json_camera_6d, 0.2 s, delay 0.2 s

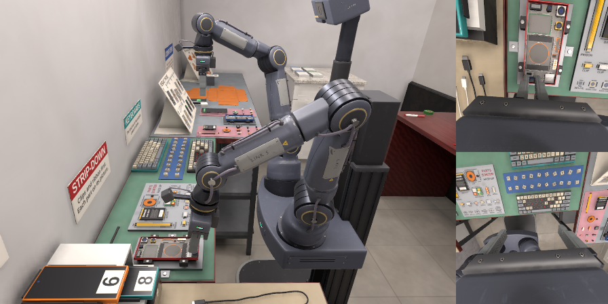R -93 -240 1119, -3 90 44, -4 -44 90, 110. L -89 239 763, -23 88 42, -3 -44 90, 12. Base. Camera 604, 3 -90 -44
{"right": {"position": [-0.093, -0.240, 1.119], "rotation": [-0.999, -0.013, -0.048, -0.037, -0.440, 0.897], "gripper": 0.110}, "left": {"position": [-0.089, 0.239, 0.763], "rotation": [-0.974, -0.190, -0.126, -0.030, -0.442, 0.896], "gripper": 0.012}, "base": [0.000, 0.000, 0.000]}

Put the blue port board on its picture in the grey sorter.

{"right": {"position": [-0.092, -0.240, 1.119], "rotation": [-0.999, -0.014, -0.048, -0.037, -0.440, 0.897], "gripper": 0.110}, "left": {"position": [-0.089, 0.241, 0.765], "rotation": [-0.974, -0.189, -0.128, -0.032, -0.443, 0.896], "gripper": 0.012}, "base": [0.000, 0.000, 0.000]}
